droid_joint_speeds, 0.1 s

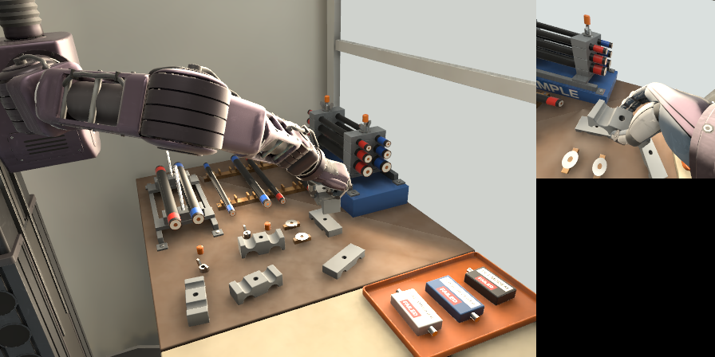R joints 98 57 -125 105 43 -28 100, 545 -191 121, 8 44 -89, 98 -19 -1, 31, tips 12 14 104, 21 57 105, 6 58 105, -9 36 47, -18 35 42. Torso joints 700. Base. Camera 202 -859 529, 28 85 -44, 94 -34 -7

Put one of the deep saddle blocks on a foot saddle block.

[-0.10, 0.17, 0.22, 0.23, 0.74, 0.15, -1.24, 0.80, 0.000, 0.000, 0.000, 0.000, 0.000, 0.000, 0.000, 0.000, 0.000, 0.000, 0.000, 0.000, 0.000, 0.000, 0.000, 0.027, 0.000, 0.000, 0.00]
